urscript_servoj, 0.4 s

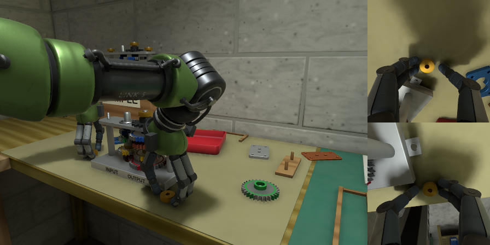R joints 11 -15 100 40 -90 81, 355 -201 17, 0 0 -100, -7 -100 0, 38, tips 0 -28 145, 12 27 147, -12 27 146. L joints -23 -9 94 -33 -60 -122, 435 125 17, 0 0 -100, 91 41 0, 39, tips 0 28 146, 12 -27 147, -12 -28 147. Torso joints 792. Base. Camera -14 -484 286, 81 53 -26, 54 -84 -2
servoj([0.1884, -0.2689, 1.7380, 0.6939, -1.5696, 1.4093]) # right
rq_move(177) # right
set_thumb([0.000, -0.028, 0.145]) # right
set_index([0.012, 0.027, 0.147]) # right
set_middle([-0.012, 0.027, 0.146]) # right
servoj([-0.4058, -0.1581, 1.6422, -0.5779, -1.0519, -2.1318]) # left
rq_move(177) # left
set_thumb([0.000, 0.028, 0.146]) # left
set_index([0.012, -0.027, 0.147]) # left
set_middle([-0.012, -0.028, 0.147]) # left
set_torso([0.792])
set_base([0.000, 0.000, 0.0000])

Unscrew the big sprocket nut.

servoj([0.1884, -0.2813, 1.8175, 0.6956, -1.6162, 1.4595]) # right
rq_move(157) # right
set_thumb([0.000, -0.033, 0.145]) # right
set_index([0.012, 0.032, 0.147]) # right
set_middle([-0.012, 0.032, 0.146]) # right
servoj([-0.4056, -0.1666, 1.7107, -0.5609, -1.1022, -2.1685]) # left
rq_move(136) # left
set_thumb([0.000, 0.043, 0.146]) # left
set_index([0.012, -0.039, 0.147]) # left
set_middle([-0.012, -0.042, 0.147]) # left
